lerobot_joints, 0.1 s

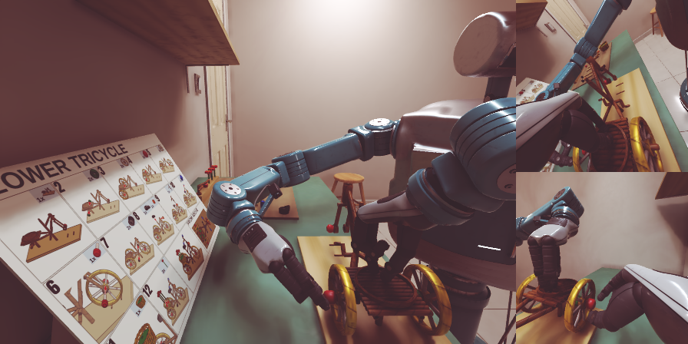R joints 88 34 -66 54 139 -65 -36, 654 -133 862, -31 68 -66, 69 64 34, 13, tips 15 27 125, 15 67 126, 7 43 71. L joints 102 -1 -64 52 100 -85 -55, 578 -76 891, 0 -1 -100, 29 96 -1, 0, tips 15 -38 125, 16 -56 126, 6 -44 74. Torso joints 137. Base. Camera 923 10 1121, -69 -67 -25, -69 72 -1
{"right_j1.pos": 87.7, "right_j2.pos": 34.5, "right_j3.pos": -66.4, "right_j4.pos": 53.7, "right_j5.pos": 139.2, "right_j6.pos": -65.3, "right_j7.pos": -36.0, "right_grip.pos": 13, "right_thumb_x.pos": 15.3, "right_thumb_y.pos": 27.4, "right_thumb_z.pos": 124.5, "right_index_x.pos": 14.7, "right_index_y.pos": 66.6, "right_index_z.pos": 125.8, "right_middle_x.pos": 6.7, "right_middle_y.pos": 43.3, "right_middle_z.pos": 70.9, "left_j1.pos": 101.9, "left_j2.pos": -1.3, "left_j3.pos": -64.4, "left_j4.pos": 52.2, "left_j5.pos": 100.2, "left_j6.pos": -84.8, "left_j7.pos": -54.7, "left_grip.pos": 0, "left_thumb_x.pos": 15.1, "left_thumb_y.pos": -37.6, "left_thumb_z.pos": 124.5, "left_index_x.pos": 16.0, "left_index_y.pos": -56.3, "left_index_z.pos": 125.6, "left_middle_x.pos": 6.2, "left_middle_y.pos": -43.5, "left_middle_z.pos": 74.3, "t1.pos": 137.0, "forward.pos": 0.0, "left.pos": 0.0, "turn_left.pos": 0.0}

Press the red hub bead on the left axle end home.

{"right_j1.pos": 88.2, "right_j2.pos": 33.6, "right_j3.pos": -66.2, "right_j4.pos": 51.2, "right_j5.pos": 139.2, "right_j6.pos": -66.8, "right_j7.pos": -36.8, "right_grip.pos": 13, "right_thumb_x.pos": 15.5, "right_thumb_y.pos": 27.0, "right_thumb_z.pos": 124.6, "right_index_x.pos": 14.6, "right_index_y.pos": 66.2, "right_index_z.pos": 125.7, "right_middle_x.pos": 6.7, "right_middle_y.pos": 43.4, "right_middle_z.pos": 71.9, "left_j1.pos": 100.7, "left_j2.pos": -1.4, "left_j3.pos": -65.1, "left_j4.pos": 51.8, "left_j5.pos": 99.5, "left_j6.pos": -84.2, "left_j7.pos": -55.4, "left_grip.pos": 2, "left_thumb_x.pos": 16.0, "left_thumb_y.pos": -35.6, "left_thumb_z.pos": 124.7, "left_index_x.pos": 15.0, "left_index_y.pos": -61.9, "left_index_z.pos": 126.9, "left_middle_x.pos": 6.2, "left_middle_y.pos": -43.6, "left_middle_z.pos": 73.6, "t1.pos": 136.1, "forward.pos": 0.2, "left.pos": 0.0, "turn_left.pos": 0.0}
